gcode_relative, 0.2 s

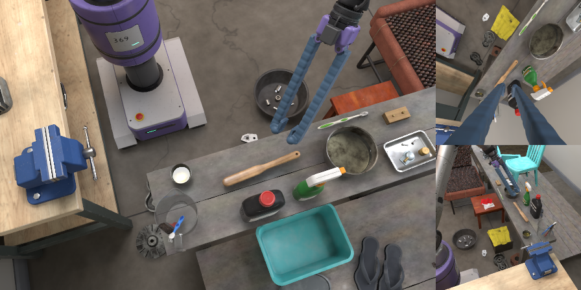R 734 377 938, 41 -42 -81, 84 52 15, 25. Camera 1000 100 1793, -31 9 -95, 30 95 -1

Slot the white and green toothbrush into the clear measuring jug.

G91 G1 X-11.7 Y44.1 Z-8.8 A2.8 B1.8 C-3.3 S25.2
